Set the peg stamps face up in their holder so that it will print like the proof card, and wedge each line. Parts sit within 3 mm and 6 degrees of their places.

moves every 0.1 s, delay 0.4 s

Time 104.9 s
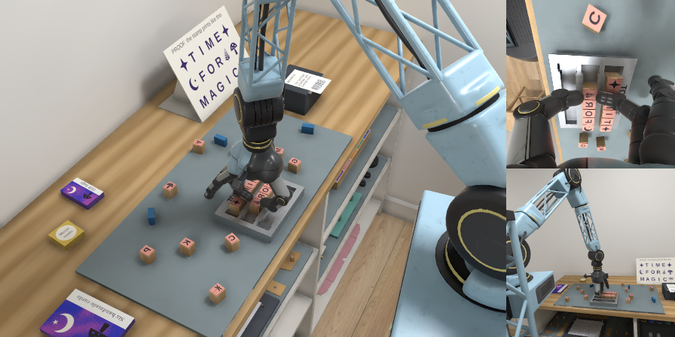C543 R503736480499600503412498548019t500477658i530605671m500518660r470609669e518556446

R482492506500516500500t500493500i500513492m500508500r500511492
R472495510500526500500i500514490m500508500r500512491
R460498513500536500500t500496500i500510492m500505500r500509492
R452499515500543501500i500507494r500506495
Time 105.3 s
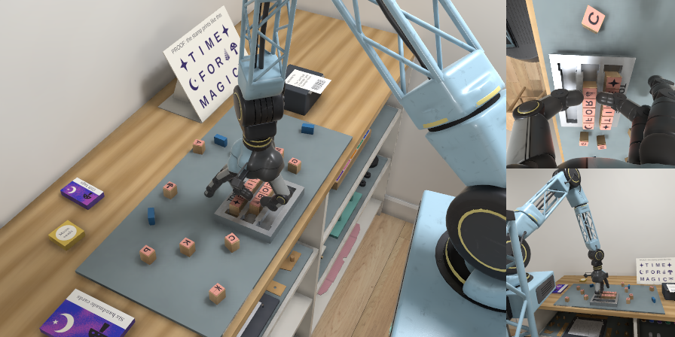C543 R503734480499600503413498549020t500476658i530605671m500519660r470609669e518555444

R450500516500545501500
R451501517501545500500
R453502516501543500500i500502499
R454502515501541501500
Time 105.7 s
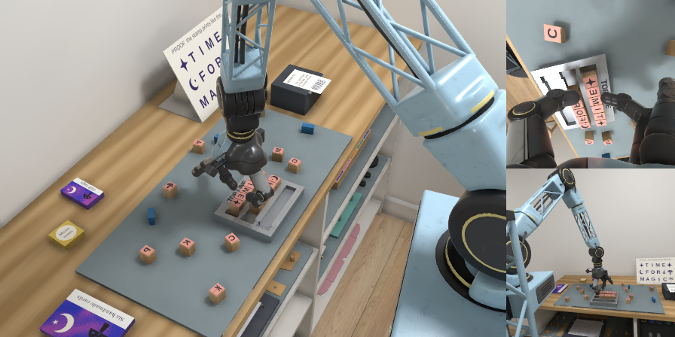C543 R493732483500600503434498575034t500470658i530620661m500527660r470621661e508557436

R457504515501540501500
R459506515501538501500
R464507511501532500500
R475506508501523500500
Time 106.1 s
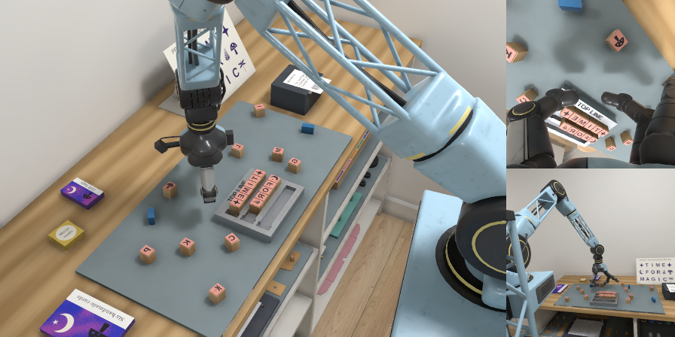C543 R473732490502600503492497600036t500469658i530624657m500528660r470624657e490569423

R487503505501513501500
R495501503501505501500
hold
hold
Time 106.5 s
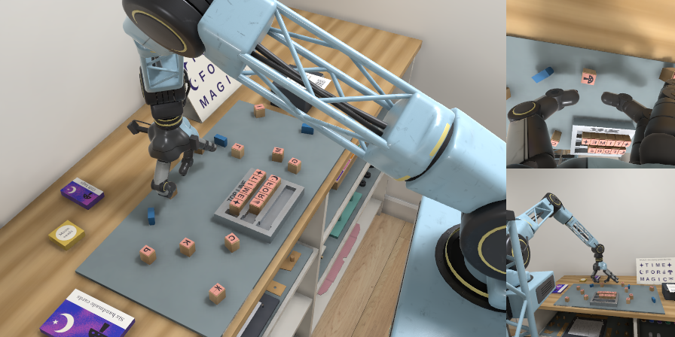C543 R456734495503600503543497590036t500469658i530624658m500528660r470624657e479583415

hold
R501506499500501500500t500502500m500498500
R502511498t500505500m500495500
R501513499500501500500t500505500m500495500
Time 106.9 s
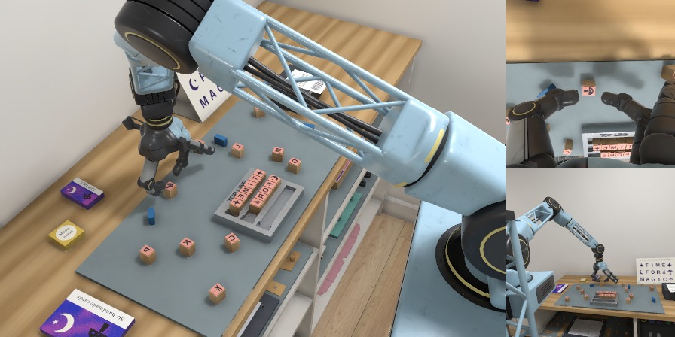C543 R452735497503600503553496585036t500469658i530624658m500528660r470624657e477587414

R501509500t500504500m500495500
R501505500t500503500m500495500
Rt500503500m500495500
Rt500503500m500495500
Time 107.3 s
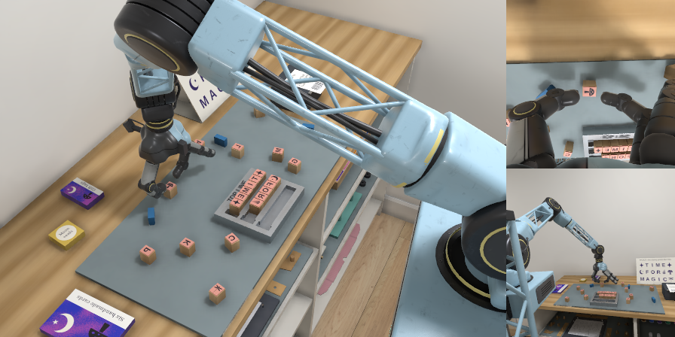C543 R453737496503600503554496584033t500471658i530624658m500526660r470624657e476588415

Rt500504500m500495500
Rt500500499m500499499
Rt500501498i500499501m500497498r500498501
Ri500495504r500495504
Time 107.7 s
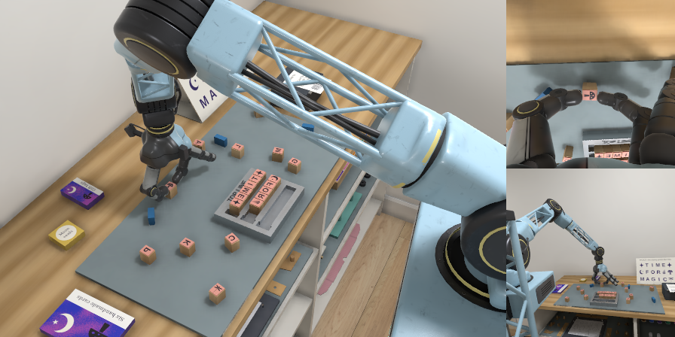C543 R453740496503600503554496584022t500475658i530624658m500520660r470624657e476589415

Rt500503499i500493505m500495498r500493506
R500497500i500494505m500496499r500496503
R502493499500498500500i500492506r500498501
R508486496501492499500i500492506
R516480492502485499500i500495504r500501499
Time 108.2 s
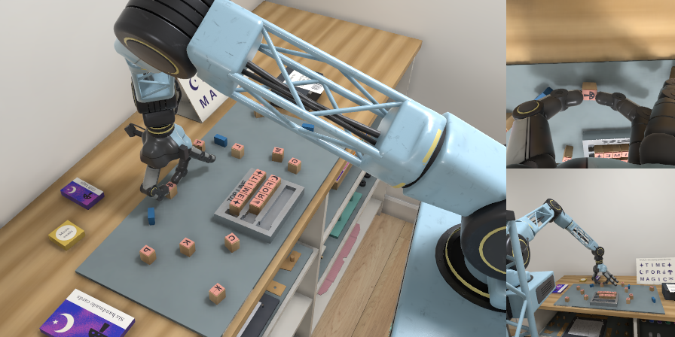C543 R453740496502600503554496584019t500476658i530622659m500518660r470620661e476589415

R527475486502473498500i500497502m500496498
R537475481503464498500e525454496
R542481479503459498500i500501499e531452502
R543487478503458498500i500499500
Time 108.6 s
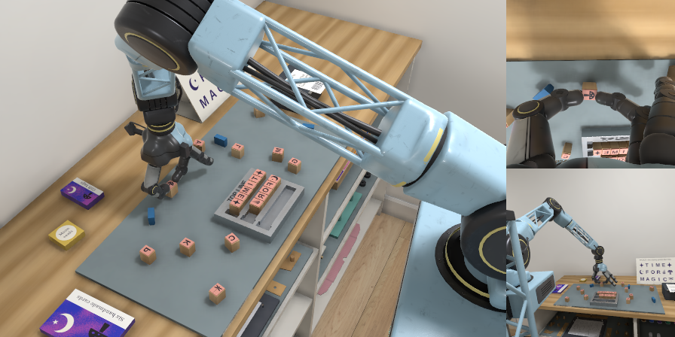C543 R454737495503600504551496586019t500476658i530613667m500518660r470610669e477586415

R539493480503460499500
R535497483503465499500i500497502
R533500484503469500500i500496502
R530500485502471500500
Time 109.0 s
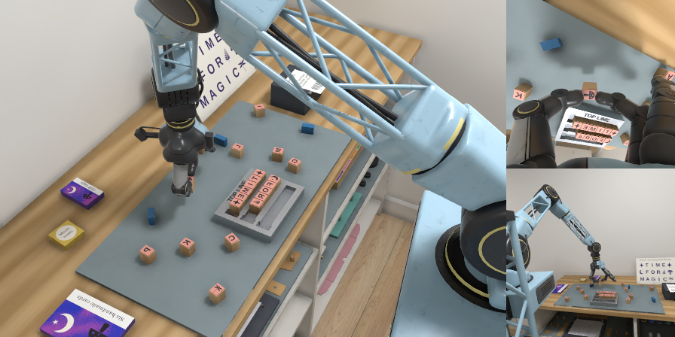C543 R467728489502600509508491599019t500476658i530610669m500518660r470609669e487569414

R527499487501474501500
R525499488501476501500
R524500488501477501500
R524501489501478501500
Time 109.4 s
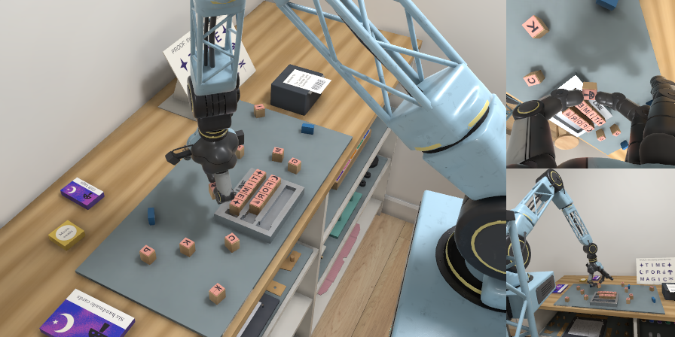C543 R482726482497599514457486589019t500476658i530608670m500518660r470609669e503555423

R523503490501479501500
R520507491501482501500
R512510494500488501500
R505512497500494501500
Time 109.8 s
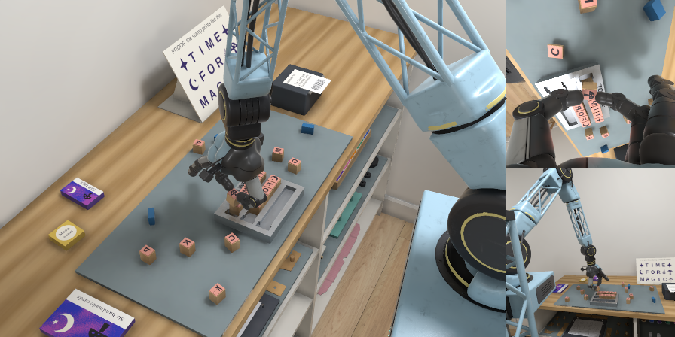C543 R492726476491598515429483568019t500476658i530605671m500518660r470609669e519548436

R502511499
R501507500
hold
hold
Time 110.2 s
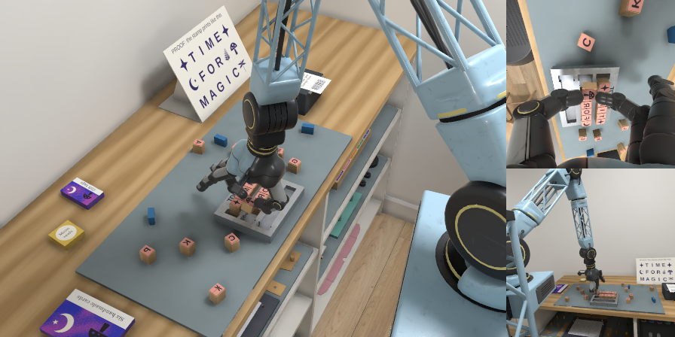C543 R500729473486598514414481548019t500476658i530605671m500518660r470609669e530548447

hold
R500503501498501498500
R500506502496501496500
R500505502
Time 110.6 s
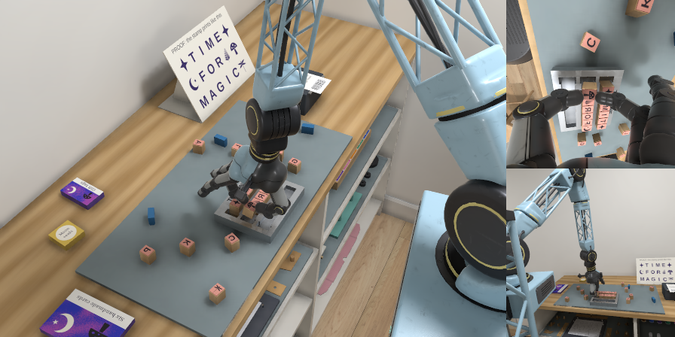C543 R500732473485598513413481546019t500476658i530605671m500518660r470609669e530551450

R501502501499500498500
R503500500
R502501499499500498500
R501502500498500496500
